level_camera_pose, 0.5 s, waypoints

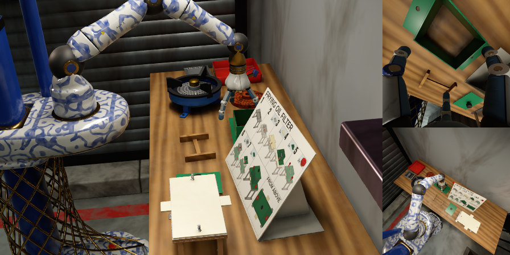R 120 818 1593, -2 100 0, 18 1 -98, 142, tips 0 -82 147, 71 41 147, -70 41 146. Base. Camera 939, -3 49 87, 100 6 0
R530704648498600500518501402142t500500500i500500500m500500500 B500500500

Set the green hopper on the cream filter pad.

R539707656499600501504501400142
